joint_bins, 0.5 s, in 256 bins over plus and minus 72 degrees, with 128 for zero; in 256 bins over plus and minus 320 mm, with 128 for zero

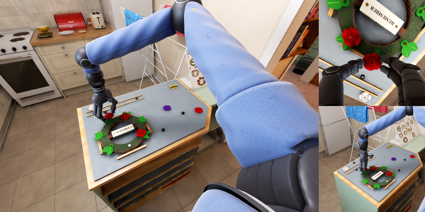R joints 105 21 -116 97 -68 11 47, 784 -52 85, 0 0 -100, -47 88 0, 45, tips 0 -34 176, 15 33 177, -15 34 178. Torso joints 661. Base. Camera 131 -44 682, 64 -35 -68, -48 -88 0

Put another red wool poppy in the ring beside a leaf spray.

128 129 128 132 128 126 130 50 128 128 128 128 128 128 128 128 128 128 128 128 128
